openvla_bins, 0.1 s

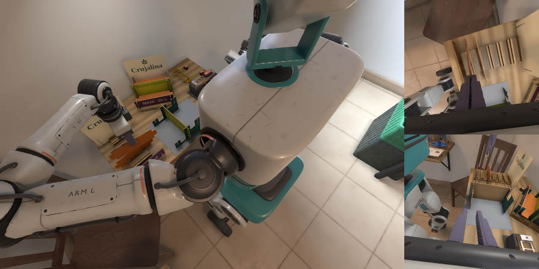R 83 -195 812, -56 79 24, -70 -61 37, 22. L -265 26 686, 3 52 85, -60 -67 44, 2. Base. Camera 772, -4 -49 -87

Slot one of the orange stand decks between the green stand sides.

128 128 128 128 128 128 44 138 117 132 122 139 147 0 128 128 128
